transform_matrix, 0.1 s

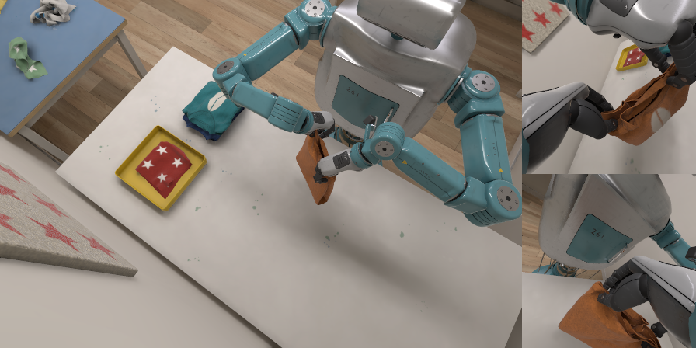R 333 -60 296, 1 1 -100, -79 62 0, 4, tips 18 39 124, 21 58 126, 4 58 125. L 423 35 295, 1 0 -100, -73 68 0, 2, tips 16 -42 122, 22 -59 125, 4 -58 125. Base. Camera 775 96 1196, -26 -23 -94, -56 82 -5
right matrix: -0.616 -0.788 0.005 0.333 -0.788 0.616 0.006 -0.060 -0.007 -0.001 -1.000 0.296; gripper: 0.004; thumb: 0.018 0.039 0.124; index: 0.021 0.058 0.126; middle: 0.004 0.058 0.125
left matrix: -0.680 -0.733 0.006 0.423 -0.733 0.680 0.000 0.035 -0.004 -0.005 -1.000 0.295; gripper: 0.002; thumb: 0.016 -0.042 0.122; index: 0.022 -0.059 0.125; middle: 0.004 -0.058 0.125
base: 0.000 0.000 0.000

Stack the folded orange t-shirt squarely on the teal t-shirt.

right matrix: -0.549 -0.836 -0.004 0.332 -0.836 0.549 -0.004 -0.064 0.005 0.001 -1.000 0.300; gripper: 0.000; thumb: 0.017 0.061 0.115; index: 0.020 0.042 0.119; middle: 0.004 0.051 0.122
left matrix: -0.618 -0.786 0.002 0.413 -0.786 0.618 0.000 0.039 -0.001 -0.001 -1.000 0.300; gripper: 0.000; thumb: 0.018 -0.057 0.115; index: 0.020 -0.046 0.119; middle: 0.004 -0.053 0.122
